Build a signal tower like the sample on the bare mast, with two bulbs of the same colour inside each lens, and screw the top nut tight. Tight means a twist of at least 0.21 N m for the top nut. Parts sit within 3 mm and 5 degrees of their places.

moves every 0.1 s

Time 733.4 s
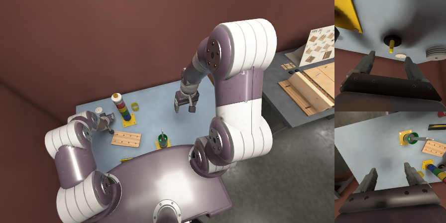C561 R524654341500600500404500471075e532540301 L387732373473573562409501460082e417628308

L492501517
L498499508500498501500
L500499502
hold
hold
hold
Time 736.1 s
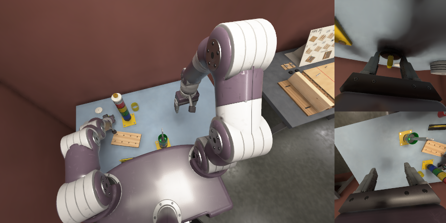C561 R524654341500600500404500471075e532540302 L386745377471573562410500457057e420645307

L502490498500502500500
L504480494500505500500
L511472486500510500500
L520470476500513500500
L528469469500515500500
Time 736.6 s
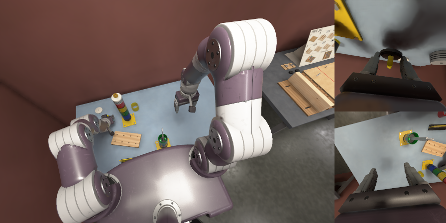C561 R524654341500600500404500471075e532540302 L391735371478573565405500469057e417630307

L533470467500517499500
L537472468500517499500
L540473470500517499500
L543473474501518500500
L545473478501519500500
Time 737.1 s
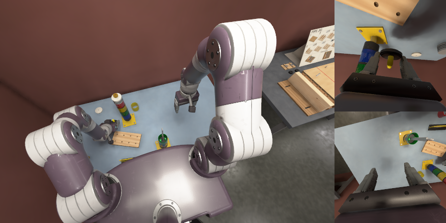C561 R524654341500600500404500471075e532540302 L410721355498573568400499498057e417611304

L549473485500520499500
L551473492500520499500
L551473501500519499500
L550474508500518499500
L545476513500516499500
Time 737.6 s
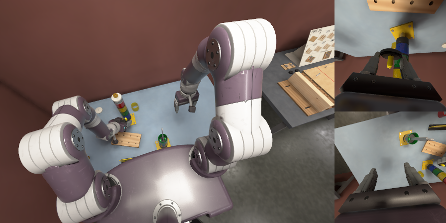C561 R523654341500600500404500471075e531540302 L436707352521574565405500531057e427596306

L537478515501513499500
L526483513501509499500
L516488509501506500500
L508494504500503500500
hold
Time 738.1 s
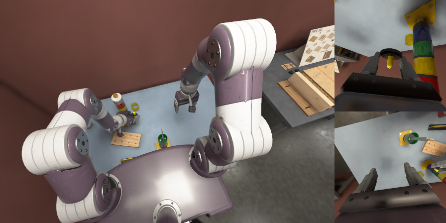C561 R523654341500600500404500471075e531540302 L448700358530573561410500544057e434590308

hold
hold
B497501500
B487505500
B472510500
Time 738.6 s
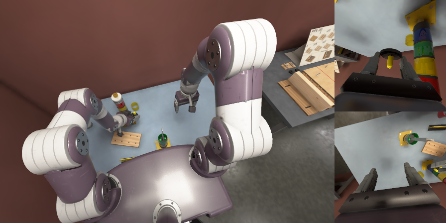C561 R523655340500600499404500471075e531540300 L448700357530573561410500544057e434590306

B459514501
B450517501
B444519501
B444519501
B448518501
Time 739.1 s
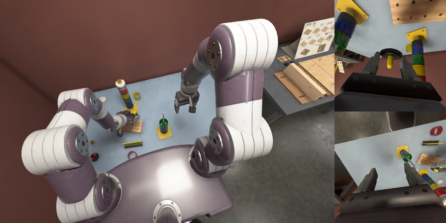C561 R524654341500600500404500471075e531540303 L448699358530573561410500544057e434590309

B457515500
B469511500
B483506500
hold
hold
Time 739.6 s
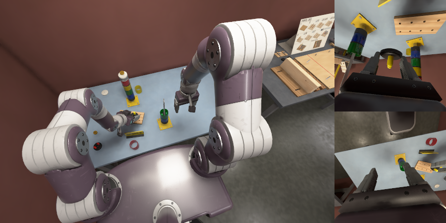C561 R523654342500600500404500471075e531540304 L448699359530573562410500544057e434590310

hold
hold
hold
L501496497
L508489500500504500500
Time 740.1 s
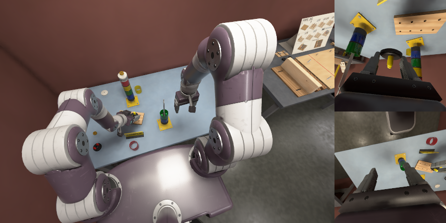C561 R524654341500600500404500471075e531540302 L448700358530573561410500544057e434590308

L517480502500508500500
L524469503500513500500
L528460501500517500500
L529456500500519499500
L528456500500519499500
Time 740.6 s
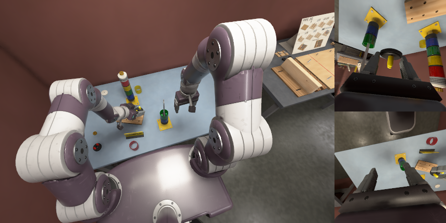C561 R523654341500600500404500471075e531540302 L460683359543573553423499564057e438576306

L528457501500520499500
L530458502500520499500
L532460503500520499500
L535462504500519500500
L540468505500519500500
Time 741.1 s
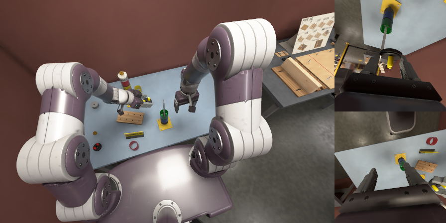C561 R523654341500600500404500471075e531540302 L476662361558573535450499586057e444561304

L544475506500519499500
L543486506500517499500
L538495506500514499500
L528501503500511499500
L516503501501507499500
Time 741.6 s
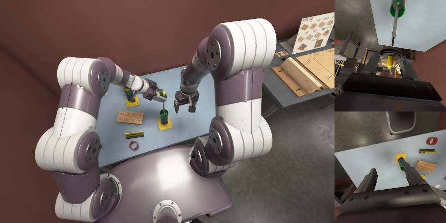C561 R523654341500600500404500471075e531540302 L496656364566573516476500597057e453563308

L507501499
hold
L500499498
hold
hold
hold
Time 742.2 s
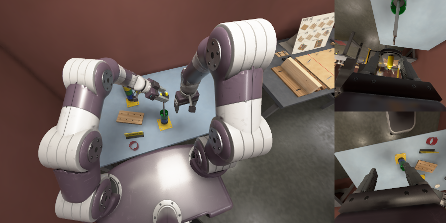C561 R523654341500600500404500471075e531540302 L498657364567573515478499598057e454564309

L498508501
L497515502
L498516501
L499512500500499500500
L500507499
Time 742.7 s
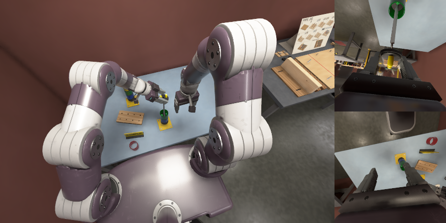C561 R523654341500600500404500471075e531540302 L498663365567573515478500598057e454568312

hold
L499499498
hold
hold
hold
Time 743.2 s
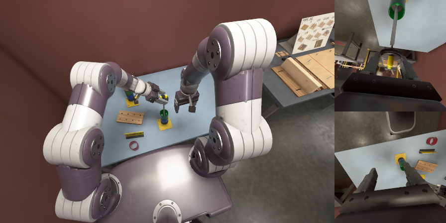C561 R523654341500600500404500471075e531540302 L498664365567573516477500597057e454569312

L500508499
L500517499
L500518499
L499515499
L499518498
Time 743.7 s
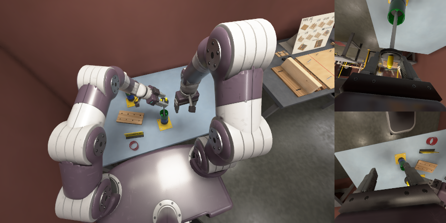C561 R523654341500600500404500471075e531540302 L498672365567573515478500597057e454574315

L499525499
L500535500
L499544500
L499547500
L499544499
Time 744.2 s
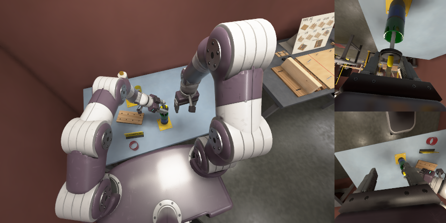C561 R523654341500600500404500471075e531540302 L498693365567573514478501598057e455590320

L499534499
L499524499
L499515499
L499509499
L500504499
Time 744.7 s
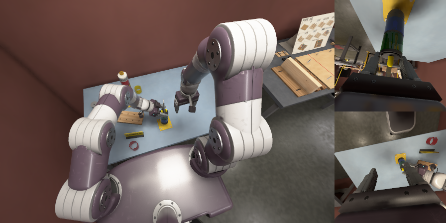C561 R523654341500600500404500471075e531540302 L498703366567572516478500597057e455601322

hold
hold
L499502499500500500519
hold
L500501499
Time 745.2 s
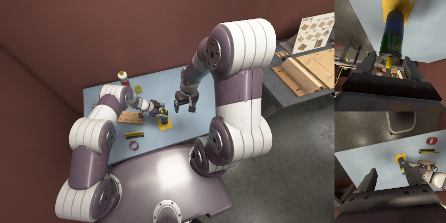C561 R523654341500600500404500471075e531540302 L497704365567572515478500597076e455602322

hold
L499497498
L490488496
L481479495
L478477494500498500500
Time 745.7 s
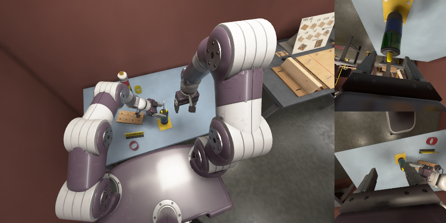C561 R523654341500600500404500471075e531540302 L492698364567572516477499597076e452598321

L477479495500494500500
L473485496500489498500
L469491497501484497506
L468499499501482497500
L470505502501481497500
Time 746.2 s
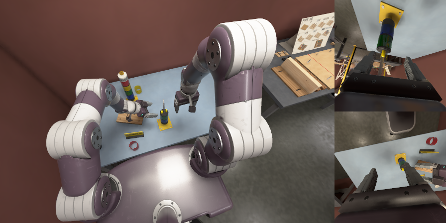C561 R523654341500600500404500471075e531540302 L478694364564569534453500589082e444590318

L472510505501481498500
L474513506501481499500
L476515507501481499500
L478516508501480500500
L479516509501480500500
